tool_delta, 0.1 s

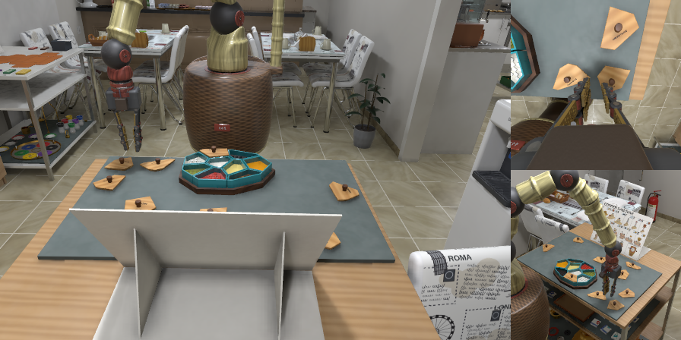R -379 505 1064, 2 100 0, -99 2 -10, 24. Base. Camera 599, 1 48 87, 100 -3 0

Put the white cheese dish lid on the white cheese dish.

R500532515498500497500 B500500500
